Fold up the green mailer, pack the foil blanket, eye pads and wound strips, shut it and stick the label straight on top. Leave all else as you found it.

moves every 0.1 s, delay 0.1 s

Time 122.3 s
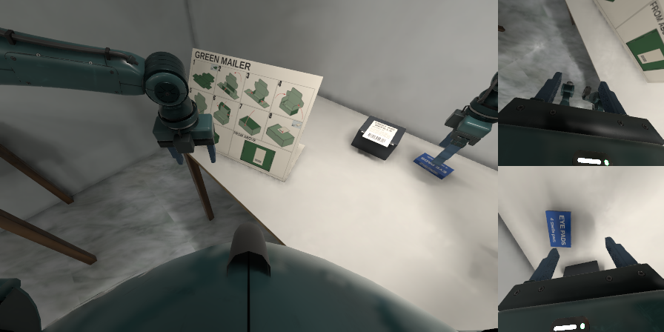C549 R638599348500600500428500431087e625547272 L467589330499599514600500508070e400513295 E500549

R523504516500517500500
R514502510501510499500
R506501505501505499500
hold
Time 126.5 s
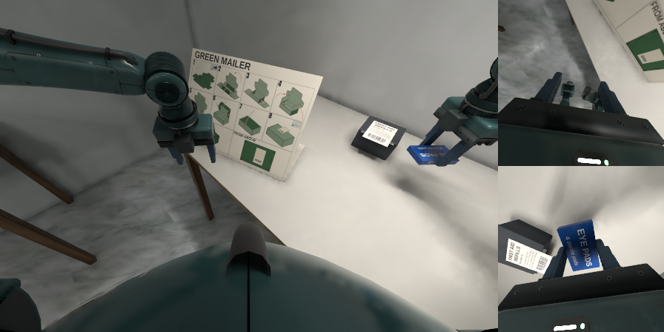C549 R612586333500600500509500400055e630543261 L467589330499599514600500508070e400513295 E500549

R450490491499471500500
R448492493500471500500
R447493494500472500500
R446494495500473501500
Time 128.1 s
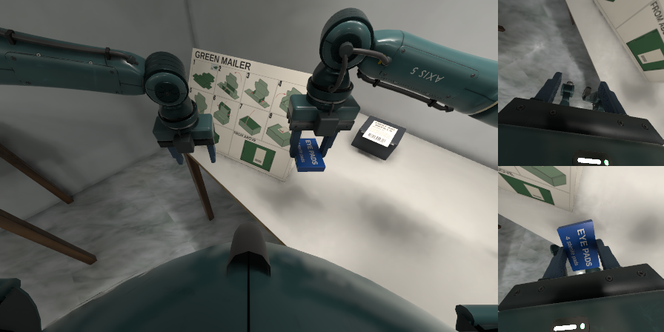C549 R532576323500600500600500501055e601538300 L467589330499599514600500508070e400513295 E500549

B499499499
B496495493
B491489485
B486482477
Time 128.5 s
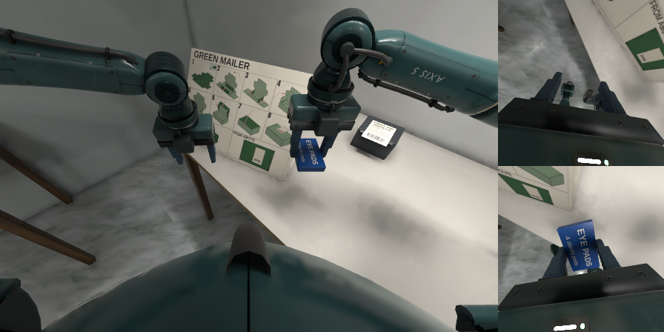C549 R532576323500600500600500501055e602538299 L467589330499599514600500508070e401513295 E500549

B482477470
B478473464
B475470459
B473467456
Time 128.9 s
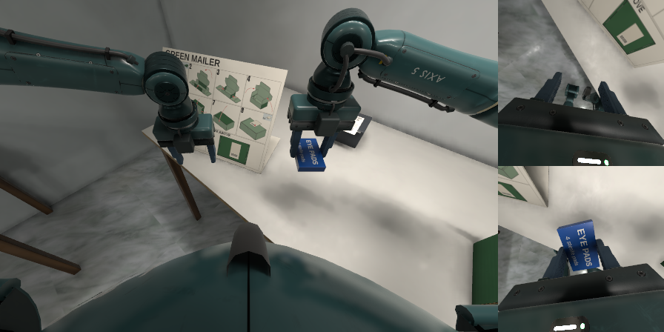C549 R532576323500600500600500501055e601538299 L467589330499599513600500508070e401513295 E500549

B472466455
B472467455
B473468456
B475470458
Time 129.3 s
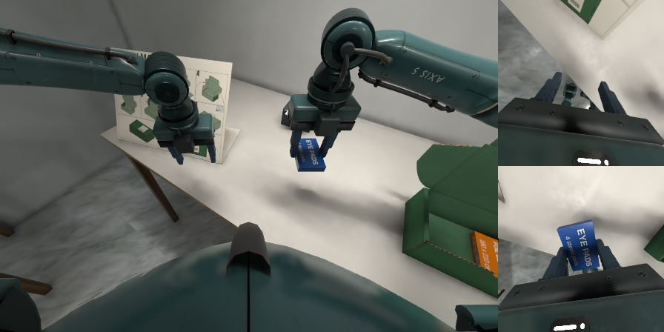C549 R532576323500600500600500501055e601538299 L467589330499599514600500508070e400513295 E500549

B477473463
B481477469
B486482476
B491488483
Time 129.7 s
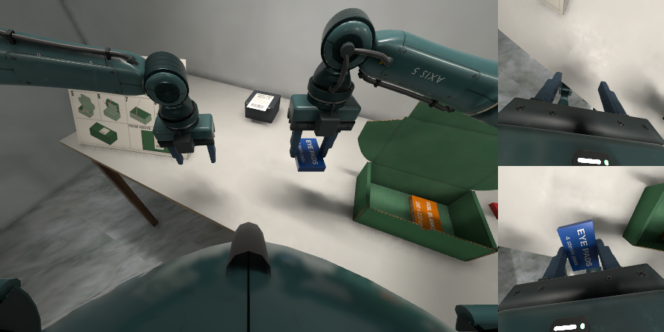C549 R532576323500600500600500501055e601538300 L467589330499599514600500508070e400513295 E500549

B495494491
B498497496
B499495495
B497489489
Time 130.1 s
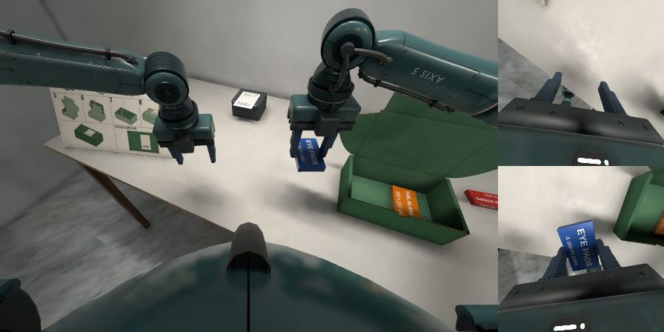C549 R532576323500600500600500501055e601538299 L467589330499599514600500508070e401513295 E500549

B495483482
B493478476
B492474471
B490470468
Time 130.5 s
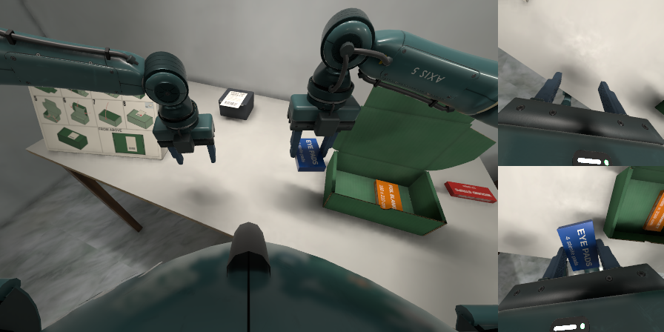C549 R532576323500600500600500501055e601538299 L467589330499599514600500508070e401513295 E500549

B489467465
B489466462
B489465461
B489465461
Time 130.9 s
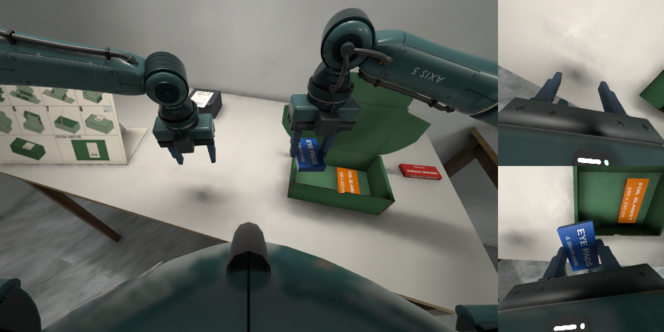C549 R532576323500600500600500501055e601538299 L467589330499599514600500508070e400513295 E500549

B489465462
B489467463
B490469466
B491472469
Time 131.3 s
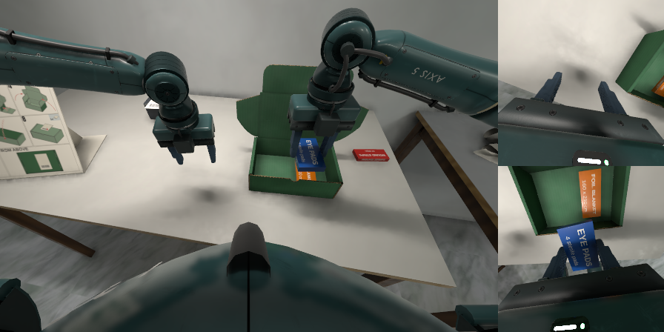C549 R532576323500600500600500501055e601538299 L467589330499599514600500508070e400513295 E500549

B492476473
B494480478
B496485484
B497491490
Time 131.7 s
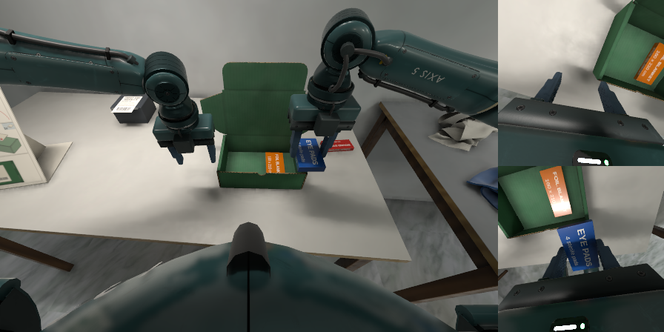C549 R532576323500600500600500501055e601538299 L467589330499599514600500508070e400513295 E500549

hold
hold
hold
hold
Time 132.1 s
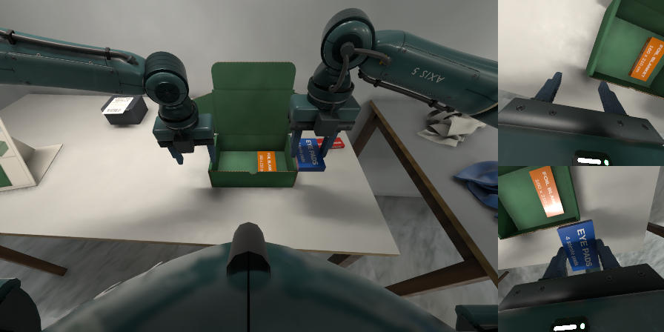C549 R532576323500600500600500501055e601538299 L467589330499599514600500508070e401513295 E500549

hold
hold
hold
R484507511 L484499503497501500500
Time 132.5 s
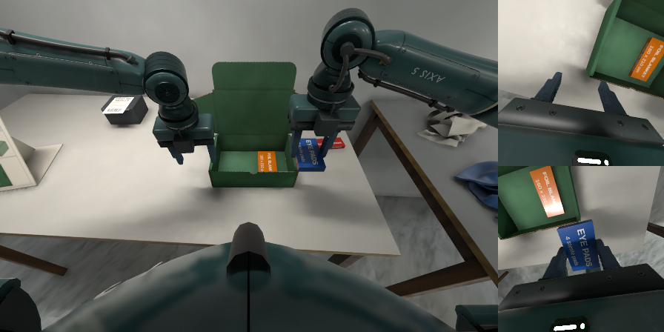C549 R532576323500600500600500501055e601538299 L467589330499599514600500508070e401513295 E500549

R468515522 L469499506495503500500
R460518527 L462500508494503499500
R461517527 L463499508494503500500
R462517527 L464498508494503500500e485503487
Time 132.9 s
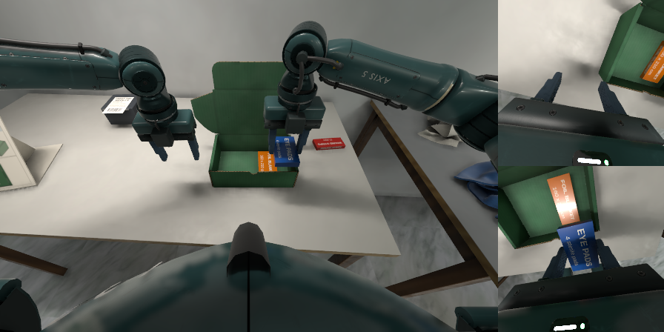C549 R519582332501600499600499501055e590540306 L454588332500600506600500504070e393516290 E500549

R461518527 L466499507494503500500e487503488
R461517527501501500500 L478499504
R462518526
R467521523
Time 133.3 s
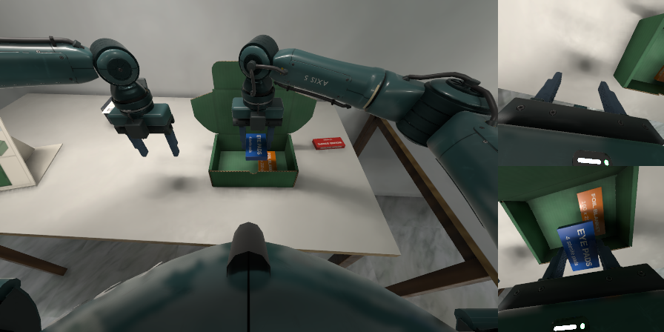C549 R502589344501600499600499500055e572542312 L443588334500600500600500501070e388518285 E500549

R473525519501500501500
R484531511
R494537504
R499540501
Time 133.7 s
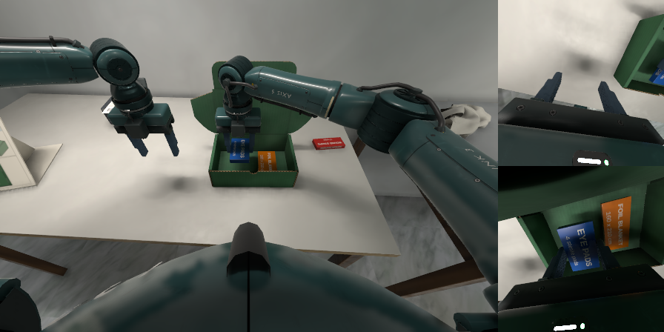C549 R492601350500600499600500500055e558546313 L443588334500600500600500501070e388518285 E500549

R500538501
R500528500
R500517500501500500515
R500508500
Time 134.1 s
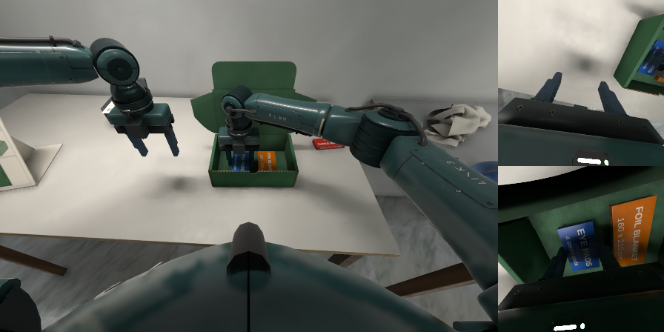C549 R492616350500600500600500500055e557554311 L443588334500600500600500501070e388518285 E500549

R500503500500500500500
hold
hold
hold
R499477500
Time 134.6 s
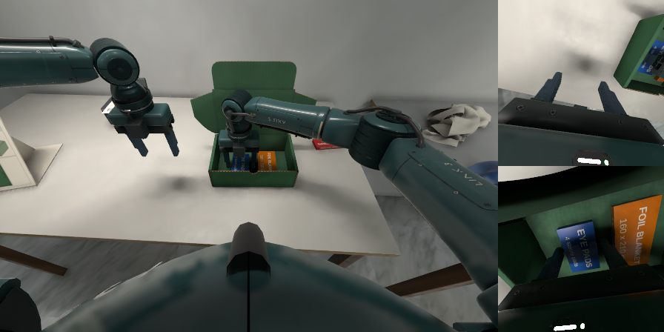C549 R492617350500600500600500500070e556555311 L443588334500600500600500501070e388518285 E500549

R500454500
R502446499
R507453498500501500500
R523466497499506500500
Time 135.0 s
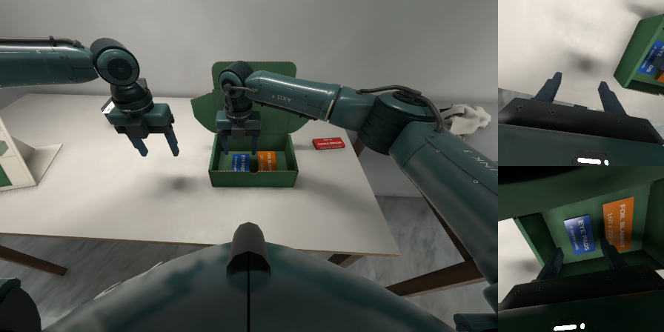C549 R493599350500600500600500500070e558547313 L443588334500600500600500501070e388518285 E500549

R539479494499512500500
R548488493500515500500
R551491492500515500503
R552492492499515500500
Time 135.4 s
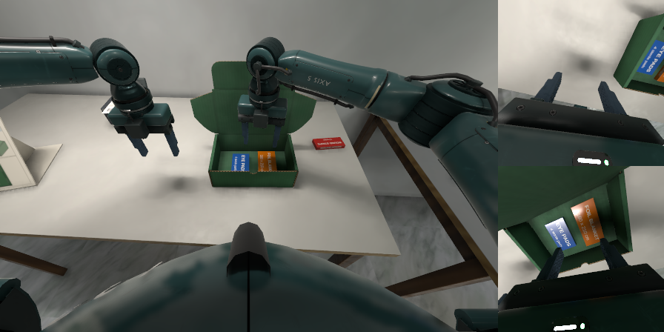C549 R510590347500600501598500483070e573542311 L443588334500600500600500501070e388518285 E500549

R552491492499515500500
R552491492499514500500
R553491492499514500500
R553492492500515500500
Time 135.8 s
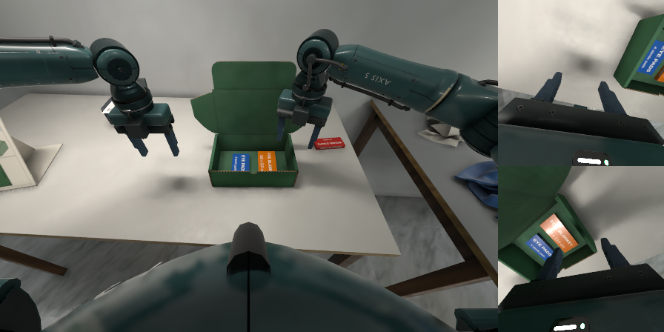C549 R533586344500600500592500461073e593541304 L443588334500600500600500501070e388518285 E500549

R551492493500515500500
R548492497499515500500
R543492503499515499500
R536494513500515499500
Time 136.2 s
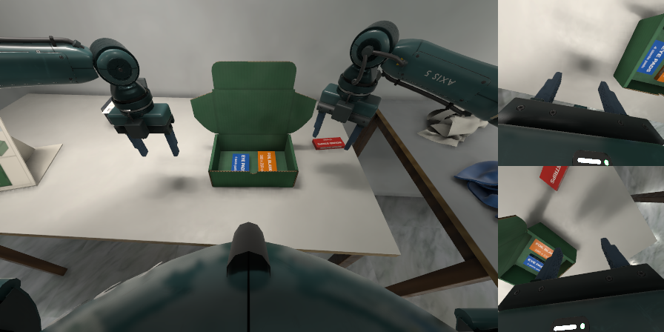C549 R554582342499600500581501441073e609540293 L443588334500600500600500501070e388518285 E500549

R529496523500514500503
R522497533500514500500
R514498542500515499500
R509500548500515499500
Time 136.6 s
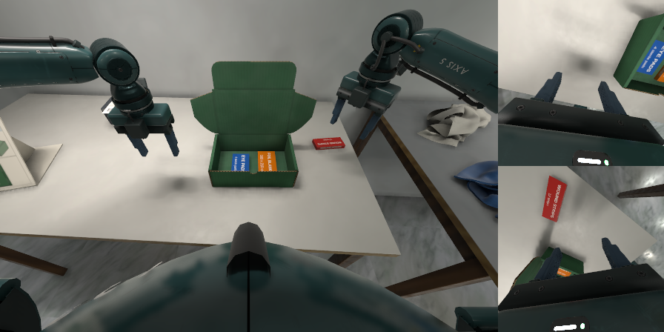C549 R566581354499600500566500425076e610539292 L443588334500600500600500501070e388518285 E500549

R506501551500514500500
R505501548501513500500
R504501543501512499500
R503503536501512499500
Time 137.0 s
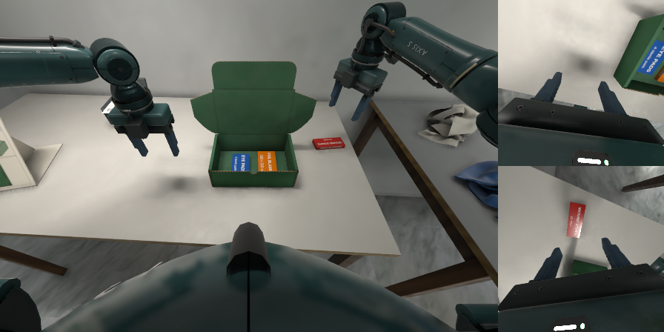C549 R569581375499600499549500413076e595537303 L443588334500600500600500501070e388518285 E500549

R503506528501512499500
R503510521501512499500
R503520509501513499500
R504530497501514500500
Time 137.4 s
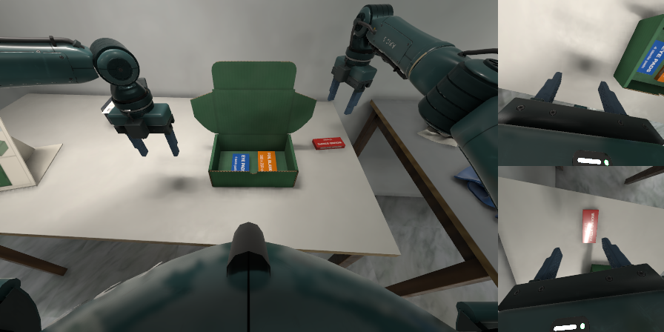C549 R570584385500600499532499405076e576535311 L443588334500600500600500501070e388518285 E500549

R505536485501514500500
R503535478501512500500
R501524482500508500500
R501511491
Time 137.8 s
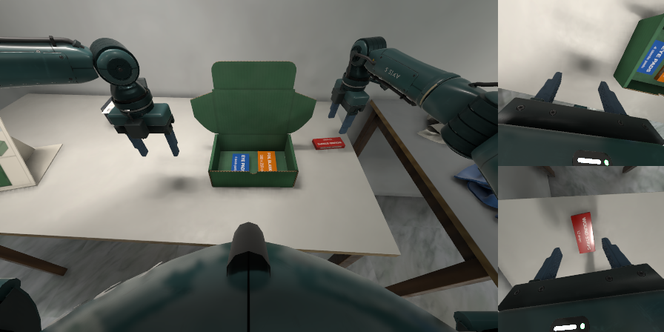C549 R572599378500600500513500401076e589544306 L443588334500600500600500501070e388518285 E500549

R500503498500501501500
hold
R499500500500500500500
hold
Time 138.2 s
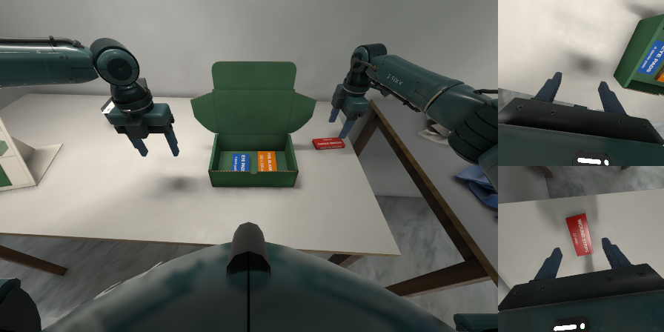C549 R572600377500600500511500401076e592545305 L443588334500600500600500501070e388518285 E500549

R499502500500500500497
R498515501
R497528502500499500495
R497530501
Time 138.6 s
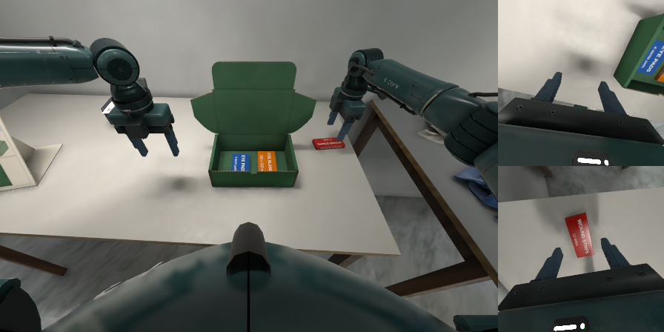C549 R571605378500600500511500401068e591547305 L443588334500600500600500501070e388518285 E500549

R499525500500500500494
R499521500 L500500500
R500519500
R500511500
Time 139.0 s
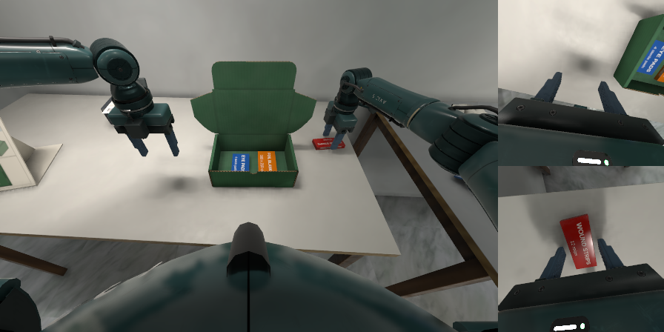C549 R570616378500600500511500401061e589552305 L443588334500600500600500501070e388518285 E500549

hold
hold
R500500500500500500478
hold
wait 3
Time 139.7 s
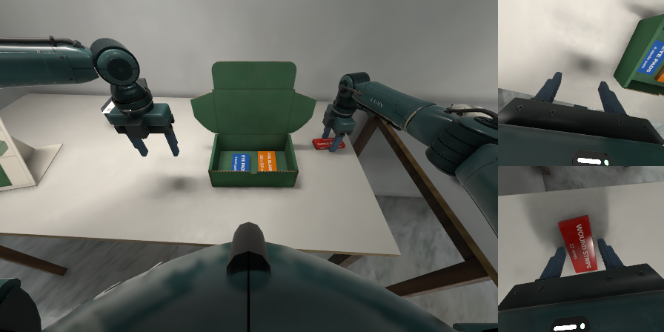C549 R571617378500600500511500401061e588553305 L443588334500600500600500501070e388518285 E500549

hold
hold
hold
R501498500
R500485500500500500494
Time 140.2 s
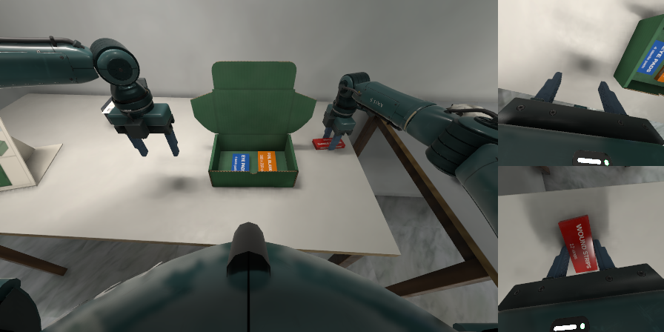C549 R571617378500600500511500401045e588553305 L443588334500600500600500501070e388518285 E500549

R500471501
R500464500
R500467500
R500480500
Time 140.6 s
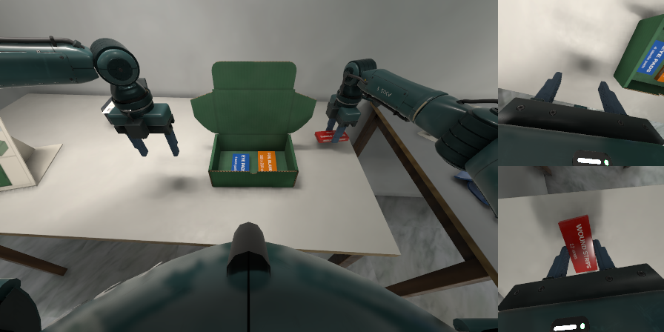C549 R571607378500600500511500401045e590548305 L443588334500600500600500501070e388518285 E500549

R500493500
hold
hold
R499483512500494500500
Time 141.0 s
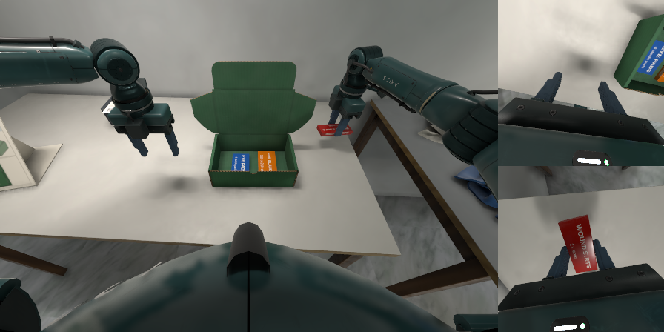C549 R571602378500600500511500401045e590546305 L443588334500600500600500501070e388518285 E500549

R499467523500487499500
R497460521500484499500
R498464513500483499500
R498473502500485500500
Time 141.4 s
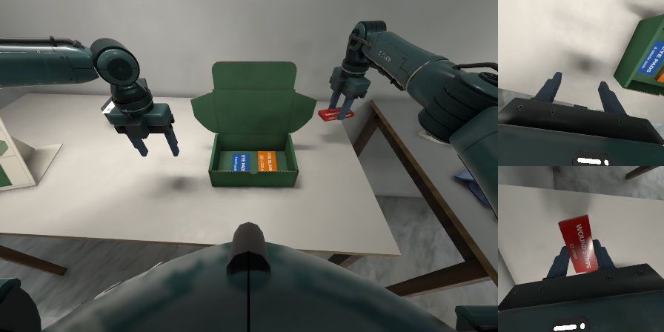C549 R570589385500600500530500404045e579539310 L443588334500600500600500501070e388518285 E500549

R497484490500487500500
R498491482500487500500
R497495473500487500500
R495497465500487501500
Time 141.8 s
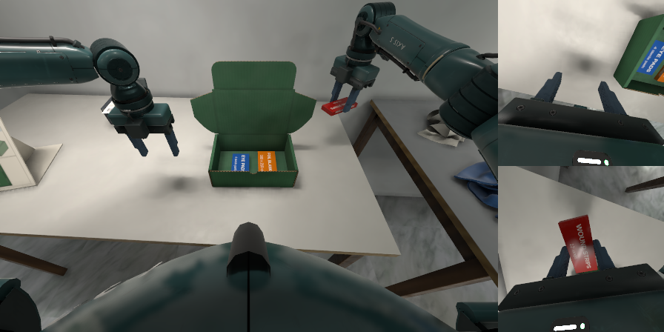C549 R569582380500600500549500413045e583536308 L443588334500600500600500501070e388518285 E500549

R495498458499486501500
R495499452499485500500
R493501449499484500500
R491502450499483501500
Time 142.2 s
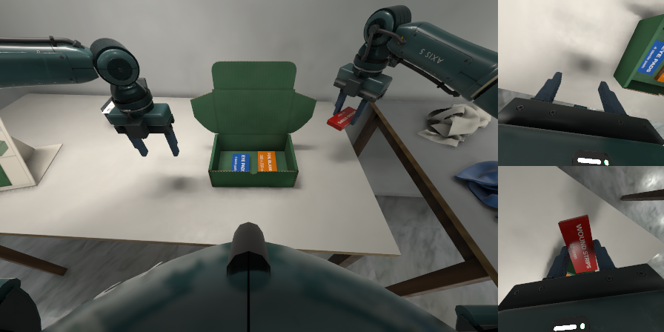C549 R567581361501600501567500426045e602538298 L443588334500600500600500501070e388518285 E500549

R486503458499483501500
R480504467499483500500
R471506478499483500500
R463508489499483500500
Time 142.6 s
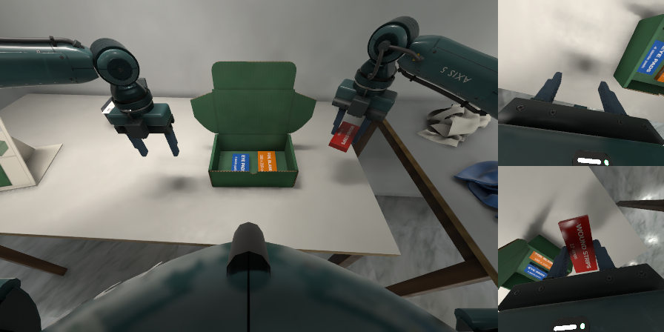C549 R560582345500600501584500445045e612540291 L443588334500600500600500501070e388518285 E500549

R457511499499483500500
R452512506500483500500
R450512509500483501500
R449512511500483501500
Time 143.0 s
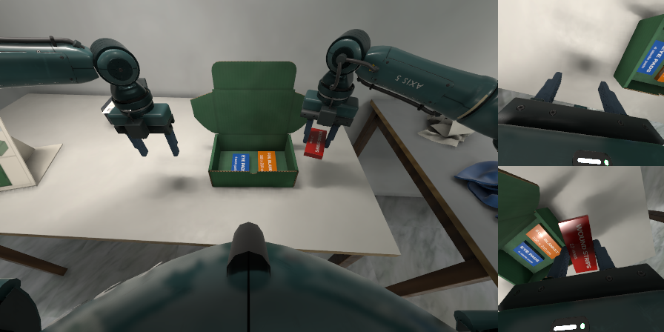C549 R541587344500600500595500469045e602542298 L443588334500600500600500501070e388518285 E500549

R449512511501484500500
R450512511501484500500
R458517509501486500500
R471526506500490500500
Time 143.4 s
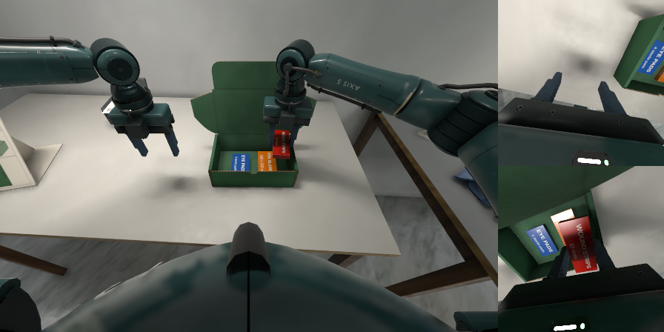C549 R519592349500600500600500493045e584544308 L443588334500600500600500501070e388518285 E500549

R484534504500495500500
R494540502501498501500
R499537500
R501525500
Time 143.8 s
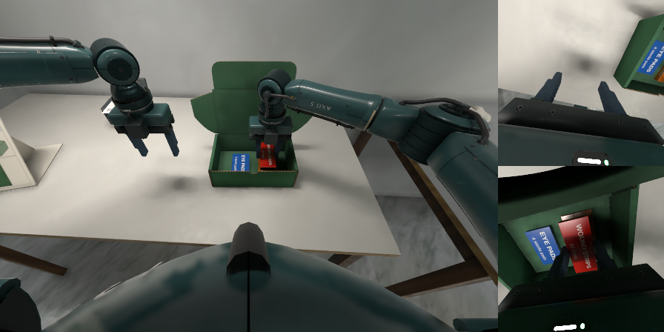C549 R513608350500600500600500500045e576550310 L443588334500600500600500501070e388518285 E500549

R500513500500500500515
R500505500
hold
hold
